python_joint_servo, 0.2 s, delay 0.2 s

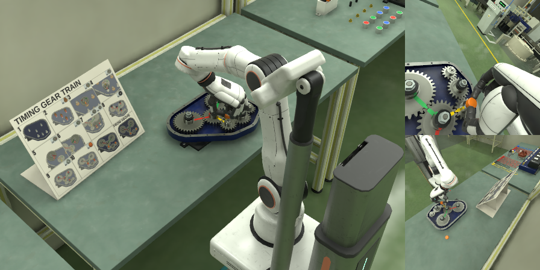R joints 13 11 107 -61 104 103, 448 -212 75, 0 0 -100, -76 -65 0, 9, tips 25 44 154, 26 84 157, 9 65 89, -14 61 79, -31 59 72. Torso joints 370. Base. Camera -486 934 1322, 51 -54 -67, -73 -68 0
arm.servo_j([0.225, 0.200, 1.873, -1.073, 1.813, 1.795])
arm.gripper.move(0.009)
arm.move_thumb(0.025, 0.044, 0.154)
arm.move_index(0.026, 0.084, 0.157)
arm.move_middle(0.009, 0.065, 0.089)
arm.move_ring(-0.014, 0.061, 0.079)
arm.move_little(-0.031, 0.059, 0.072)
torso.move(0.370)
base.move(0.000, 0.000, 0.000)

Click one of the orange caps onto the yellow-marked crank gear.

arm.servo_j([0.219, 0.223, 1.870, -1.087, 1.828, 1.794])
arm.gripper.move(0.000)
arm.move_thumb(0.026, 0.058, 0.149)
arm.move_index(0.028, 0.070, 0.150)
arm.move_middle(0.009, 0.064, 0.089)
arm.move_ring(-0.014, 0.062, 0.079)
arm.move_little(-0.030, 0.059, 0.072)
